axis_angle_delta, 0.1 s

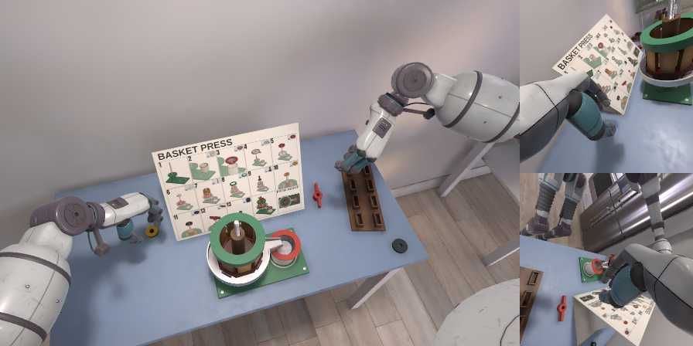R 610 -255 265, 29 27 -92, -60 80 4, 17, tips 21 39 154, 30 77 154, 6 77 155. L 725 292 162, -8 -7 -99, -48 88 -2, 42, tips 22 -27 153, 30 -89 155, 5 -89 155. Base. Camera 248 231 1018, 48 -28 -83, -48 -88 3

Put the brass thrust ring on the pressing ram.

right position: 0.0 0.0 0.0; rotation: 0.73 0.61 0.31 0.1; thumb: 0.0 0.0 0.0; index: 0.0 0.0 0.0; middle: 0.0 0.0 0.0
left position: 2.8 1.3 -4.7; rotation: -0.07 0.23 0.97 2.1; gripper: 4.2; thumb: 0.0 0.1 0.0; index: 0.0 0.0 0.0; middle: 0.0 0.0 0.0
base: 0.0 0.0 0.0
